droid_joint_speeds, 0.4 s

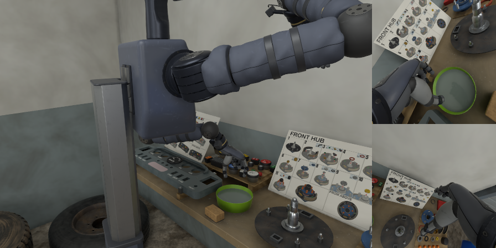R joints 110 47 -75 115 81 -97 66, 490 -166 1439, 0 0 -100, 100 0 0, 96, tips 15 -12 123, 21 106 124, 4 106 125, -13 107 122, -28 104 102. L joints 1 23 -45 120 0 -71 30, 377 54 983, 0 0 -100, -92 39 0, 43, tips 15 -7 124, 15 -86 126, 6 -44 74, -10 -40 66, -21 -39 60. Torso joints 933. Base. Camera -215 -794 1492, 39 88 -27, 91 -41 -3

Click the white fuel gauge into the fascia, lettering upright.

[0.00, 0.00, 0.00, -0.01, 0.00, 0.00, 0.00, 0.00, 0.000, 0.000, 0.000, 0.000, 0.000, 0.000, 0.000, 0.000, 0.000, 0.000, 0.000, 0.000, 0.000, 0.000, 0.000, 0.20, -0.42, 0.26, -0.42, -0.49, -0.41, 0.73, 0.55, 0.000, 0.000, 0.000, 0.000, 0.000, 0.000, 0.000, 0.000, 0.000, 0.000, 0.000, 0.000, 0.000, 0.000, 0.000, -0.001, 0.000, 0.000, 0.000]
